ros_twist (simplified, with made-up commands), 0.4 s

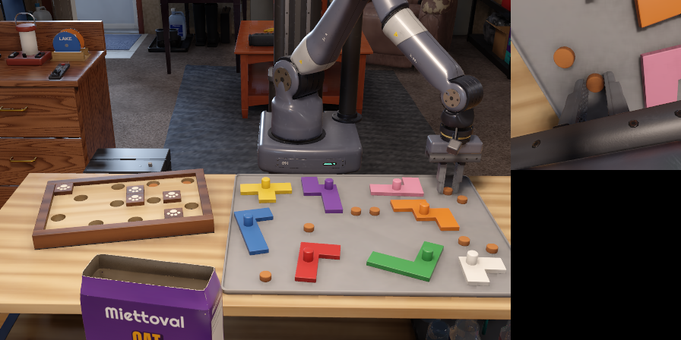R 415 338 882, 0 0 -100, 1 -100 0, 23. Base. Camera 1685 -47 1548, -90 -4 -44, -4 100 -1

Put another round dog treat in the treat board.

twist: {linear: {x: -0.001, y: -0.003, z: 0.033}, angular: {x: -0.01, y: 0.00, z: 0.00}}
gripper: {position: 0.018}
cmd_vel: {linear: {x: 0.000, y: 0.000}, angular: {z: 0.000}}
